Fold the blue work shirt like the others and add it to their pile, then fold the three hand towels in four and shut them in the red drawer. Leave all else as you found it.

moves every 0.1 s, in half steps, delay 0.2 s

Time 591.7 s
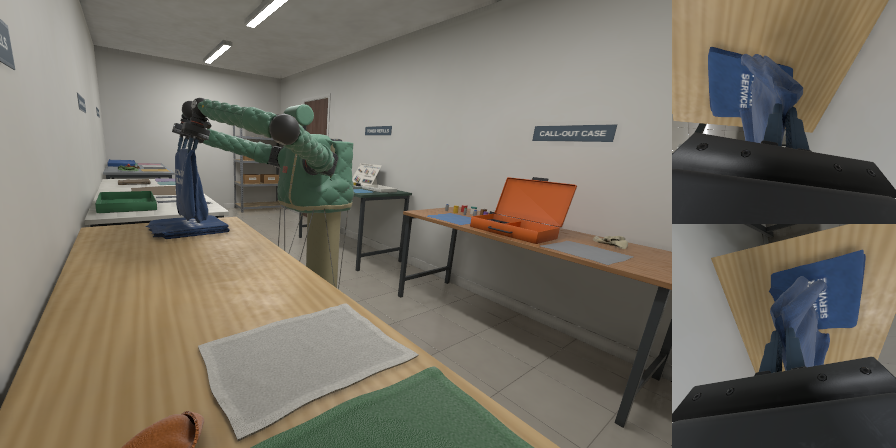C513 R302513662478596483575528560007e277485786 L332513626479596482426472439007e453480573

B496487500
B499494500
hold
hold
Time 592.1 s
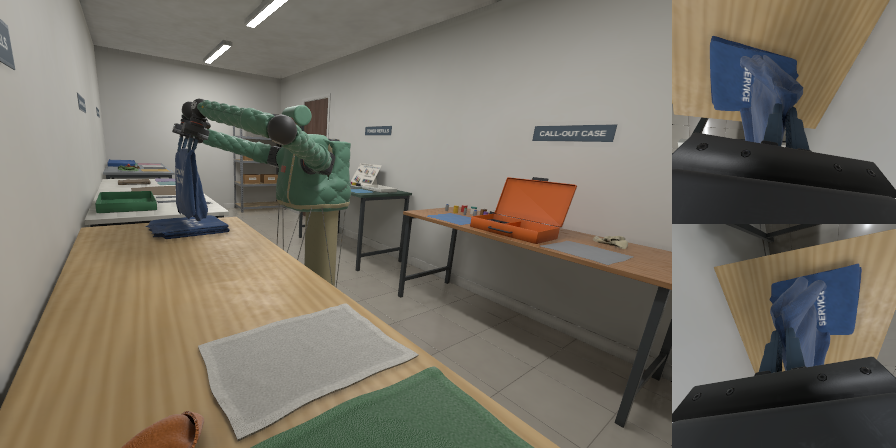C513 R299513668478596483575528560007e274485794 L328513633479596482426472439007e449481582

hold
hold
hold
hold
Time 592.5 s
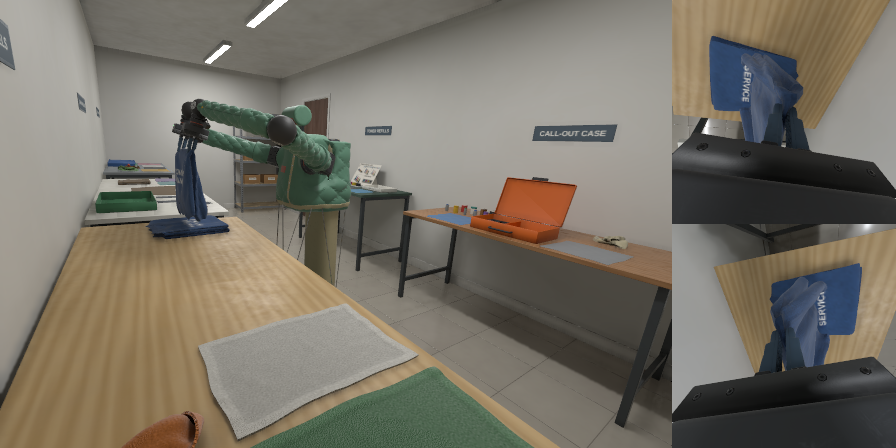C513 R299513668478596483575528560007e273485795 L328513632479596483426472439007e449480582

hold
hold
hold
hold
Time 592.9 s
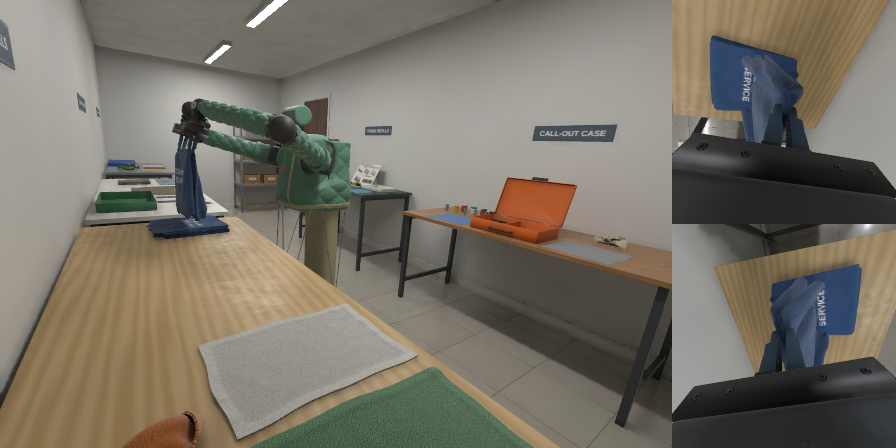C513 R299513669478596483575528560007e273485795 L328513633479596482426472439007e449480582

hold
hold
hold
hold
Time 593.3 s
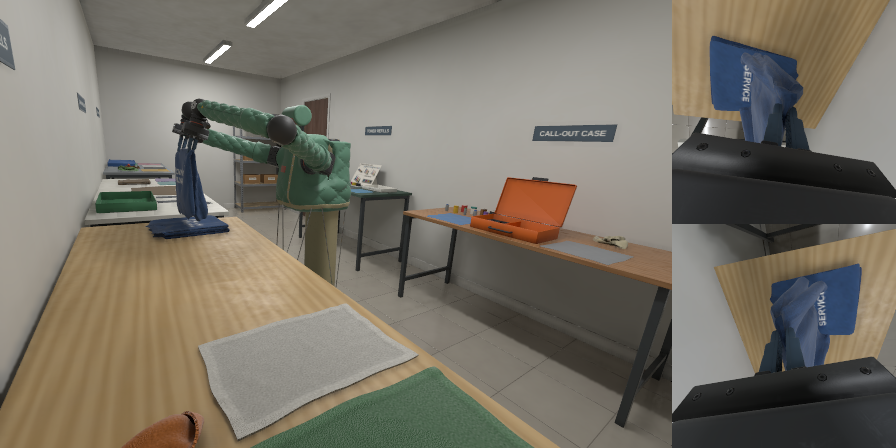C513 R299513668478596483575528560007e273485795 L328513633479596483426472439007e449480582

hold
hold
hold
hold
hold
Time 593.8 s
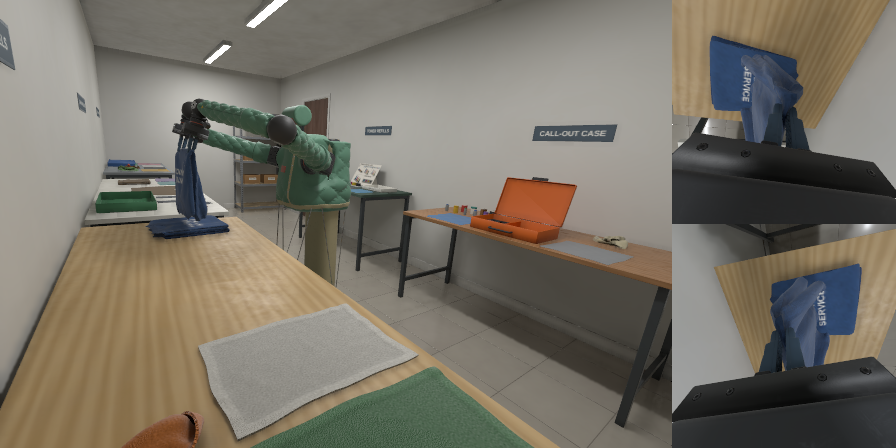C513 R299513668478596483575528560007e273485795 L328513633479596483426472439007e449480582

hold
hold
hold
hold
